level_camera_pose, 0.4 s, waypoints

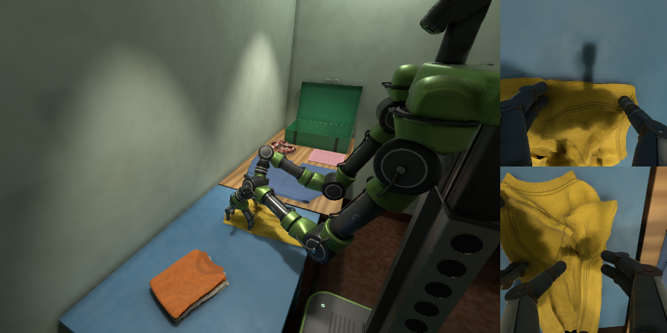R 59 668 942, 1 100 4, 41 -4 91, 50, tips 0 -34 146, 12 33 146, -12 33 146. L -34 724 836, 0 100 0, -89 0 46, 104, tips 0 61 145, 12 -60 147, -12 -60 147. Base. Camera 742, 1 46 89, 100 -2 0
R515667486501600504541496591050t500500500i500500500m500500500 L491681459500600500411500546104t500500500i500500500m500500500 B500500500

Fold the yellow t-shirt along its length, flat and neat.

R515665487502600503540497592050i500501500m500501500 L491681459500600500412500547102m500502501
